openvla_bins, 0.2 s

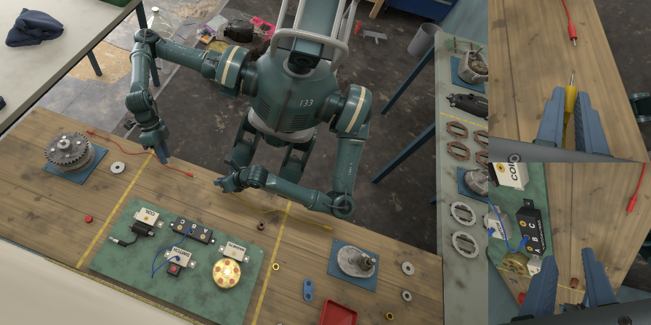R -271 -17 946, 21 79 58, 7 -61 79, 26. L -96 71 1042, -66 12 74, 63 -44 64, 12. Base. Camera 1039, 10 -50 -86

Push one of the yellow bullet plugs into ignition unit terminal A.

129 128 127 131 158 129 59 128 129 110 103 140 139 0 128 128 128
